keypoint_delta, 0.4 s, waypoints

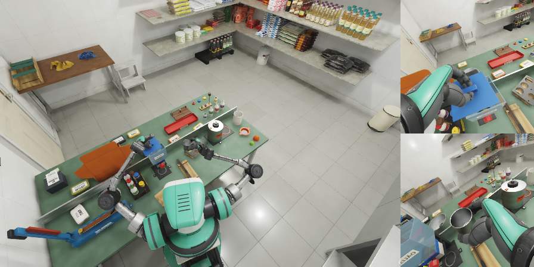R -86 1075 783, -83 53 17, 21 2 98, 51, tips 15 13 124, 24 78 125, 6 79 125, -10 43 56, -22 42 51. L -337 1000 729, 29 92 26, 60 4 -80, 11, tips 15 -34 124, 24 -59 125, 7 -60 125, -10 -43 56, -22 -42 51. Base. Camera 2216, 0 77 64, 100 -1 0

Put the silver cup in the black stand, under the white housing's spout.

R450575535516505465485507437t502527495i499488498m501486496r500500500l501499501 L525508510482503511496502494t502483494i498509497m499508497r500500500l500500500 B500500500
